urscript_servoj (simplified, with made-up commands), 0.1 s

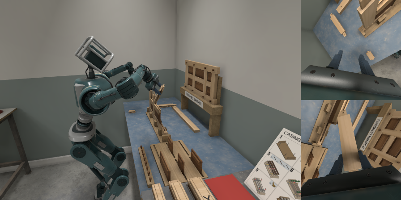R joints 125 50 -98 121 83 -69 -59, 476 -132 366, 65 21 -73, 48 64 61, 45. L joints 77 85 -53 122 83 -95 -21, 407 399 288, 41 10 -91, -74 -55 -39, 50. Torso joints 330. Base. Camera 164 -1221 692, 20 92 -33, 97 -23 -3
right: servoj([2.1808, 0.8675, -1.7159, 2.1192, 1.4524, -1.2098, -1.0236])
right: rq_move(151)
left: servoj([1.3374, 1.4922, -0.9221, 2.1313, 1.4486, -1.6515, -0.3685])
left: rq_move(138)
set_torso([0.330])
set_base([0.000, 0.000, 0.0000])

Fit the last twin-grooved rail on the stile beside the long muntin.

right: servoj([2.2094, 0.8159, -1.7206, 2.1819, 1.3964, -1.2531, -1.0544])
right: rq_move(174)
set_base([0.000, 0.000, 0.0001])
